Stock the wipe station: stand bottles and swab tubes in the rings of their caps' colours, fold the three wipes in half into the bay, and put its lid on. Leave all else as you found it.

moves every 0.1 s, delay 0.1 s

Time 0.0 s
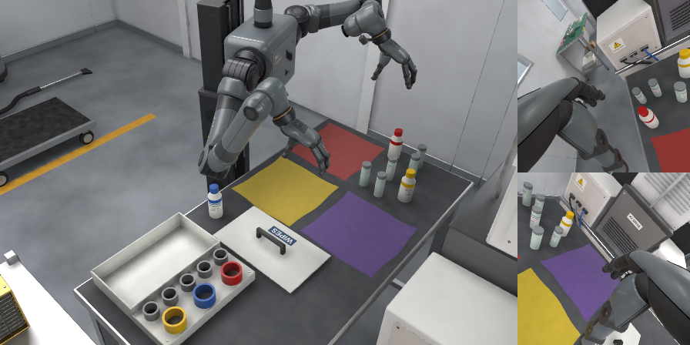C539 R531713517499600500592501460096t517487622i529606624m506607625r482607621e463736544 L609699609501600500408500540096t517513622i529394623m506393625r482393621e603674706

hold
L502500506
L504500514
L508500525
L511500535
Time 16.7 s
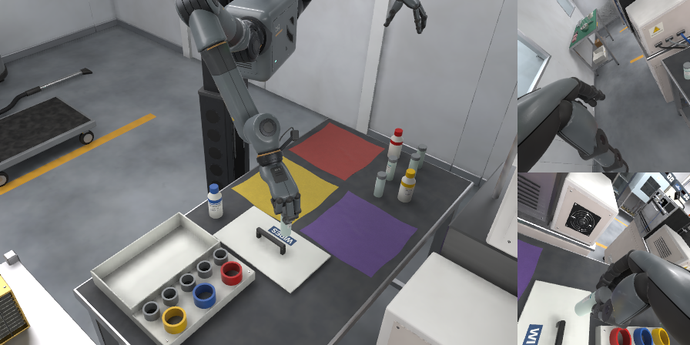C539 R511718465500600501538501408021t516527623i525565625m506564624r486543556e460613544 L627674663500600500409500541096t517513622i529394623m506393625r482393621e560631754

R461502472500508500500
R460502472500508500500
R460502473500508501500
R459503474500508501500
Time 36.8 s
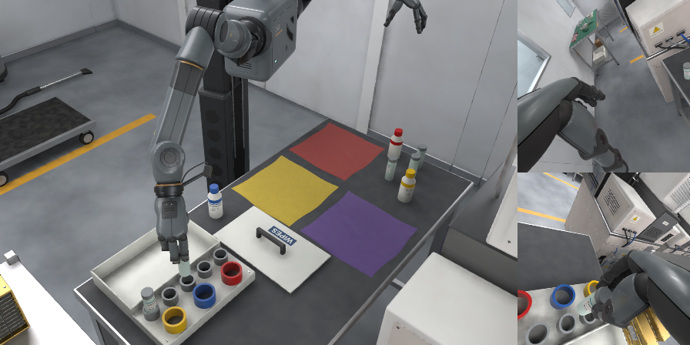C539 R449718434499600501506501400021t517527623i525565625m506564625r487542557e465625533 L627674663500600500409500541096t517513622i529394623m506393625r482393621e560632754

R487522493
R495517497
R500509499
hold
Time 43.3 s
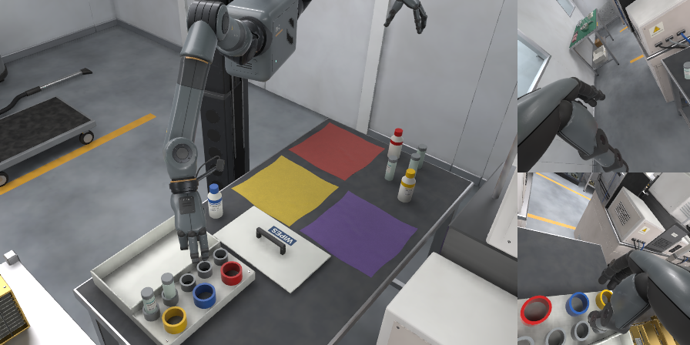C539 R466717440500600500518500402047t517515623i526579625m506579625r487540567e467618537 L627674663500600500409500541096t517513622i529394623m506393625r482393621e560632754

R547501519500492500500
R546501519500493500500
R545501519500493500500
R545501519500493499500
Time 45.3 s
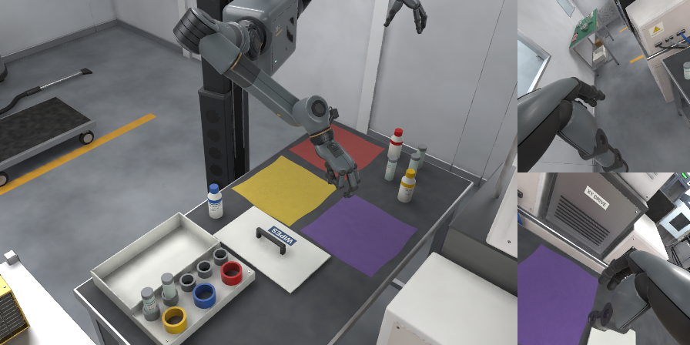C539 R554720499500600500568500426047t517515623i526579625m506579625r487540567e459628533 L627674664500600500409500541096t517513622i529394623m506393625r482393621e560632754

R532500537500493500500
R531500538500493500500
R531501538500493500500
R531501538500493500500
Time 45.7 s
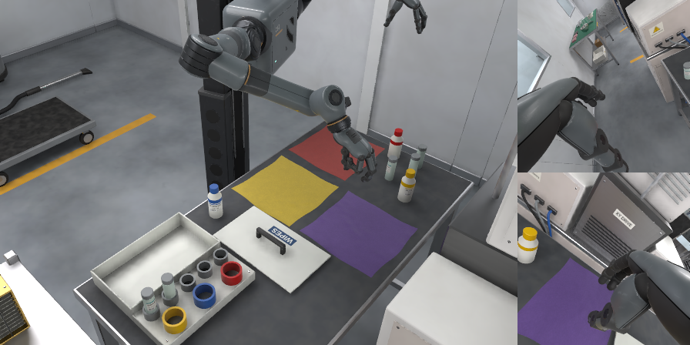C539 R566720513499600500574501433047t517515623i526579625m506579625r487540567e461639527 L627674664500600500409500541096t517513622i529394623m506393625r482393621e560632754

R532500537500493500500
R532501538500493500500
R531502538500493500500
R531501538500493500500
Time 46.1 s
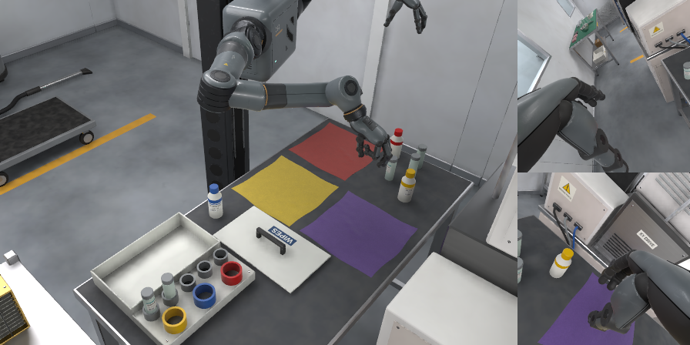C539 R582721532499600500582501442047t517515623i526579625m506579625r487540567e474665520 L627674663500600500409500541096t517513622i529394623m506393625r482393621e560632754

R531501538500493500500
R532501539500493499500
R531502538500492500500e540521505
R529506535500492500500e537517507
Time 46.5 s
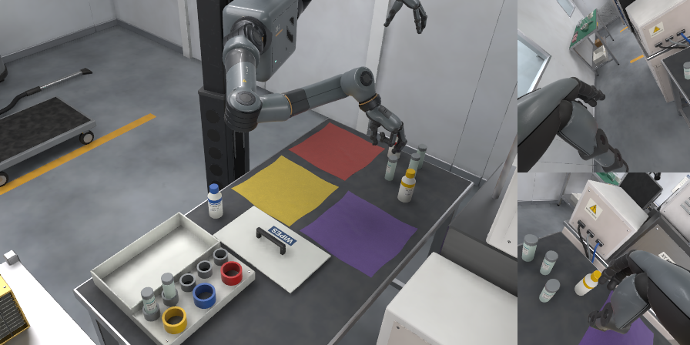C539 R596721549499600500588501452047t517515623i526579625m506579625r487540567e492677522 L627674664500600500409500541096t517513622i529394623m506393625r482393621e560632754

R526512532500493500500e532517509
R519522524500495500500e523517509
R512528515
R506526506501500499500
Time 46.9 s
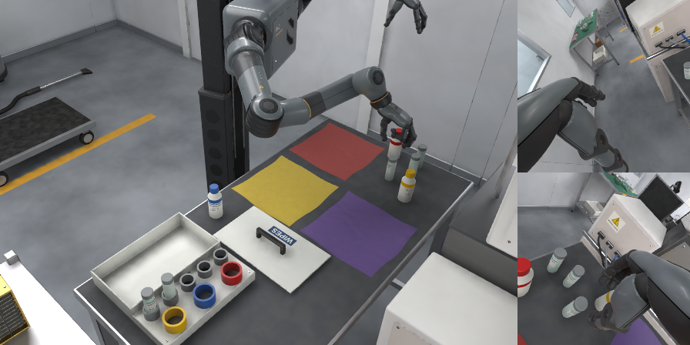C539 R604730559498600499591501459047t517515623i526579625m506579625r487540567e503684525 L627674664500600500409500541096t517513622i529394623m506393625r482393621e560632754

R502519501
R499511500
hold
hold
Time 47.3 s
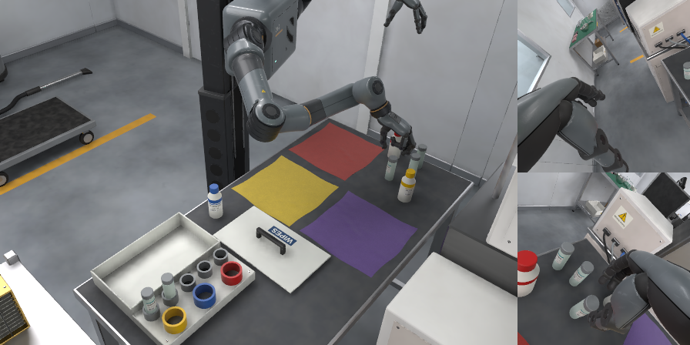C539 R605735560499600500591501458047t517515623i526579625m506579625r487540567e502687526 L627674663500600500409500541096t517513622i529394623m506393625r482393621e560632754

hold
R501503499
R501506499
R500509499
R500511499499500501500
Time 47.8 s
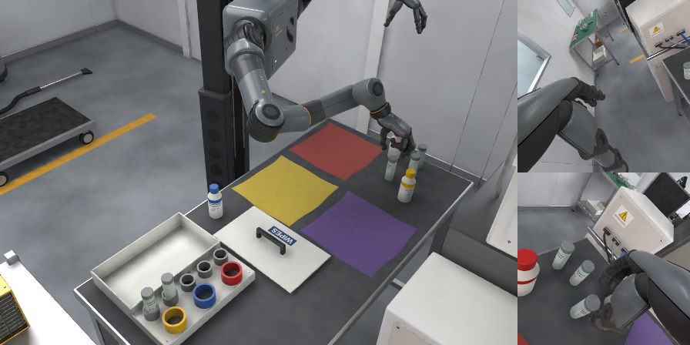C539 R605737560499600500591501458047t517515623i526579625m506579625r487540567e502688527 L627674664500600500409500541096t517513622i529394623m506393625r482393621e560632754

R500513499
R500513500
R500513500
R500512500
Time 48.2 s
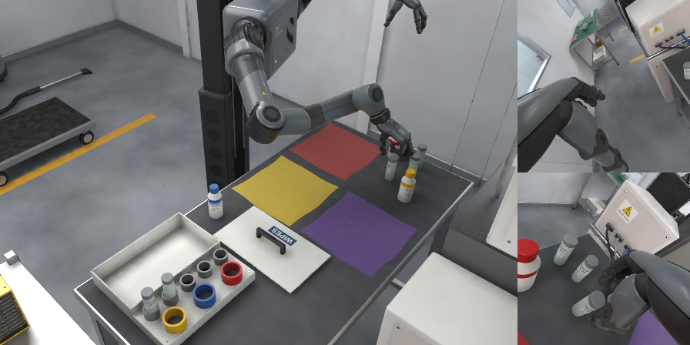C539 R605742559498600499591502459047t517515623i526579625m506579625r487540567e502690528 L627674664500600500409500541096t517513622i529394623m506393625r482393621e560632754

R500510500
R500507500
hold
R500501500
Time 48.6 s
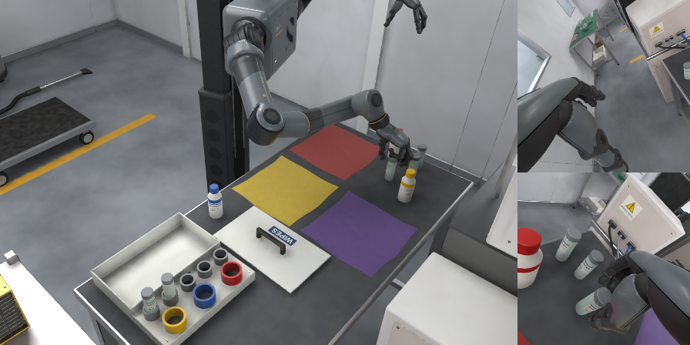C539 R605746559498600499591502459047t517515623i526579625m506579625r487540567e502692528 L627674664500600500409500541096t517513622i529394623m506393625r482393621e560632754

Rt500503501i500497500m500497500
Rt500509501i499491500m500491500
Rt500512500i499488500m500488500
Rt500512500i499487500m500488500
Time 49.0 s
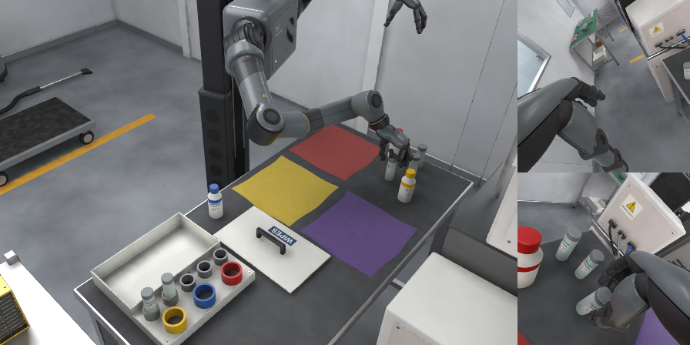C539 R605746559498600499591501458040t517518624i526575625m506575625r487540567e502692528 L627674664500600500409500541096t517513622i529394623m506393625r482393621e560632754

Rt500501499i500498499m500499499
Rt500505499i500497499m500499499r500500499
Rt501510497i500496498m500497498r500500497
Rt501511498i500494499m500495499
